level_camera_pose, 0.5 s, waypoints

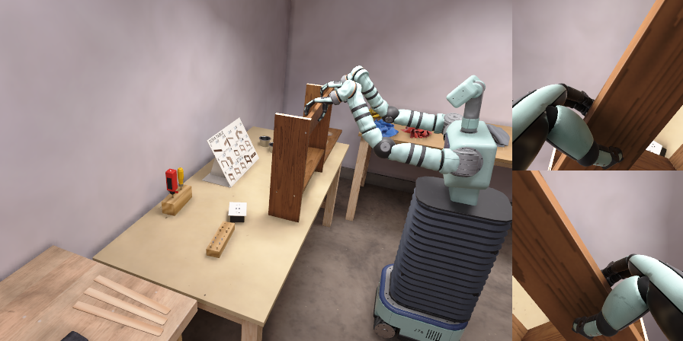R 406 552 1889, -22 93 29, -91 -30 28, 50, tips 12 8 104, 18 70 105, 3 70 106. L 284 551 1572, -36 93 -8, 86 30 -40, 50, tips 12 -8 104, 18 -70 105, 3 -70 106. Base. Camera 1787, 2 47 88, 100 -4 0
R601638722478593529409470528050t500500500i500500500m500500500 L571638643464593492586530460050t500500500i500500500m500500500 B500500500

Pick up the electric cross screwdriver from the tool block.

R602638722478593530409469528050t501499500 L572638643464593492586530460050i500499499m500499500 B499500500
